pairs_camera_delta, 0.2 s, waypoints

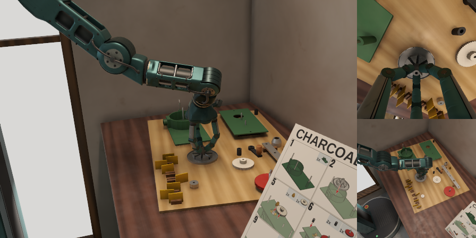R 75 87 1175, 5 93 37, 32 34 -89, 13, tips 0 -15 153, 13 8 152, -12 7 153. Base. Camera 562, -5 -93 -37

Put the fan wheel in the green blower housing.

position x=+0 y=+0 z=+0 grip=-13 thumb thumb_x=+0 thumb_y=+3 thumb_z=-2 index index_x=-6 index_y=-3 index_z=-2 middle middle_x=+5 middle_y=-3 middle_z=-3 | base forward=+0 left=+0 turn_left=+0.0
